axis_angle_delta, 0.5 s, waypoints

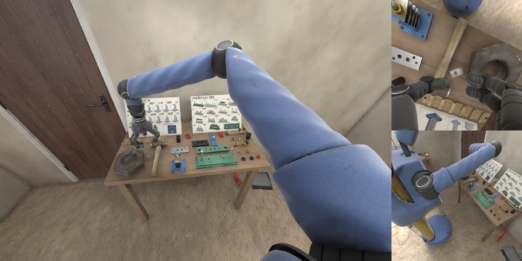R 783 129 927, -1 2 -100, -21 98 2, 38, tips 0 -31 159, 15 30 160, -15 29 160. Base. Head -14 38. Camera 142 -23 1499, 76 -19 -62, -24 -97 0

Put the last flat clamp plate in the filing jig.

position: 1.2 0.6 -0.8; rotation: 0.00 0.01 -1.00 51.0; gripper: 3.8; thumb: 0.0 0.0 0.0; index: 0.0 0.0 0.0; middle: 0.0 0.0 0.0
